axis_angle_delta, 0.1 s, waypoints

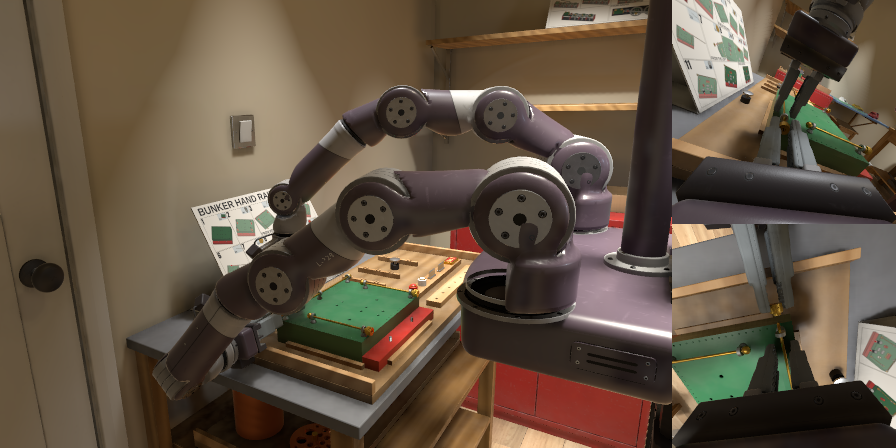R 537 11 92, -1 0 -100, 100 0 -1, 20. L 538 80 82, 0 -100 0, -97 0 26, 15. Base. Camera -58 747 494, 53 -81 -24, -84 -54 -3

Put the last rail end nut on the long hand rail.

right position: 0.0 0.0 -0.3; rotation: -0.37 -0.39 -0.84 0.7; gripper: 0.0
left position: -0.1 -0.5 0.1; rotation: 0.07 0.75 0.66 0.5; gripper: 0.0
base: 0.0 0.0 0.0
